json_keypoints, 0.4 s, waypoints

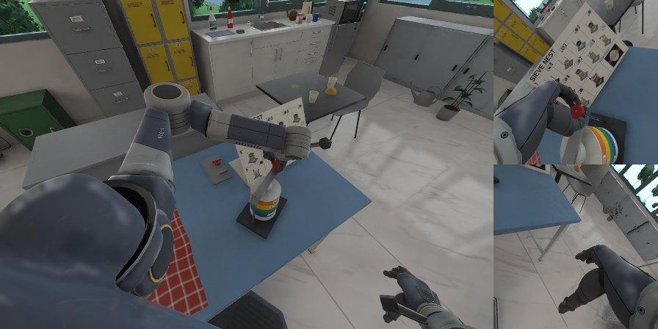R 352 -267 902, 0 1 -100, 100 0 0, 96, tips 15 -12 123, 21 102 125, 4 107 125, -12 107 122, -28 105 102. L 531 160 1022, 0 1 -100, -77 -63 0, 24, tips 15 -28 124, 23 -66 125, 6 -67 124, -10 -43 56, -22 -42 51. Base. Head 30 48. Camera 101 40 1511, 58 33 -75, 50 -87 0
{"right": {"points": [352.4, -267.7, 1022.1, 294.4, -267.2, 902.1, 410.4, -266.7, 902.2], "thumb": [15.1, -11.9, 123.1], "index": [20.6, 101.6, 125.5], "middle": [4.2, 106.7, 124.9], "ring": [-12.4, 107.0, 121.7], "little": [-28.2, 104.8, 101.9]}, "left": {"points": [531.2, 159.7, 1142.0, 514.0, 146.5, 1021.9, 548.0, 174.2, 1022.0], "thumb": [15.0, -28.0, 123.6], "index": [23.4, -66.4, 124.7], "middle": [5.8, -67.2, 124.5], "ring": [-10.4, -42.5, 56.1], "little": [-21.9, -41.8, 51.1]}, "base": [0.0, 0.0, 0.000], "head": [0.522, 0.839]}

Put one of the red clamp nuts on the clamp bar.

{"right": {"points": [352.6, -267.7, 1021.9, 294.6, -267.2, 901.9, 410.6, -266.7, 901.9], "thumb": [15.0, -12.0, 123.4], "index": [20.9, 105.7, 123.4], "ring": [-12.5, 107.2, 122.1], "little": [-28.2, 104.9, 101.2]}, "left": {"points": [530.9, 160.1, 1141.2, 516.6, 157.4, 1021.2, 545.0, 163.3, 1021.2], "thumb": [16.4, -45.0, 118.5], "index": [22.4, -58.3, 122.6], "middle": [6.3, -59.0, 121.6], "ring": [-10.6, -42.8, 55.8], "little": [-21.3, -41.3, 51.4]}, "base": [0.1, -0.2, 0.000]}
